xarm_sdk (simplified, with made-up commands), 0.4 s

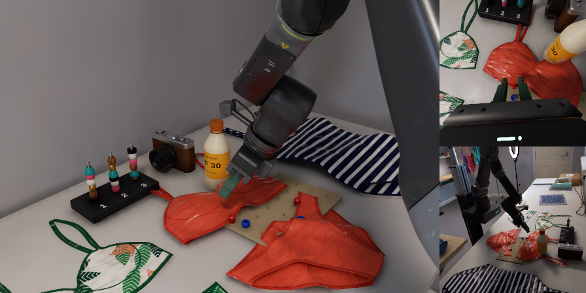R 614 -169 88, 44 24 -87, 48 -88 0, 22. Base. Camera 77 274 526, 70 -55 -45, -62 -78 -1
arm.set_servo_cartesian([614.4, -168.5, 87.7, 179.8, -30.1, 29.0])
arm.set_gripper_position(171)
base.move(0.0, 0.0, 0.0)

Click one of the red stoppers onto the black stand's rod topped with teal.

arm.set_servo_cartesian([605.9, -171.0, 58.8, 179.9, -30.1, 29.5])
base.move(0.2, 0.0, 0.0)
